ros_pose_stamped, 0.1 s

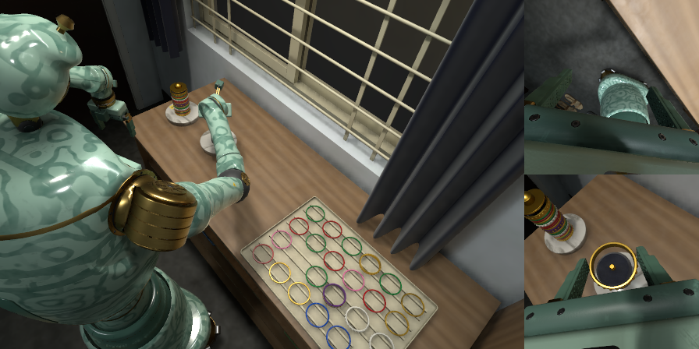R 662 16 173, 64 36 -68, 50 -87 1, 70. L 423 280 165, 1 0 -100, 17 -98 0, 110. Base. Camera -132 -501 980, 58 23 -78, 42 -90 5
right_pose: {position: {x: 0.6616, y: 0.0163, z: 0.1729}, orientation: {x: -0.885, y: -0.237, z: -0.388, w: 0.101}}
right_gripper: {position: 0.0701}
left_pose: {position: {x: 0.4230, y: 0.2795, z: 0.1653}, orientation: {x: -0.996, y: -0.087, z: -0.004, w: 0.001}}
left_gripper: {position: 0.1100}
base: {forward: 0.0000, left: 0.0000, turn_left: 0.000}

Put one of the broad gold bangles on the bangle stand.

right_pose: {position: {x: 0.6609, y: 0.0172, z: 0.1602}, orientation: {x: -0.885, y: -0.237, z: -0.388, w: 0.101}}
right_gripper: {position: 0.0665}
left_pose: {position: {x: 0.4228, y: 0.2794, z: 0.1654}, orientation: {x: -0.996, y: -0.087, z: -0.004, w: 0.001}}
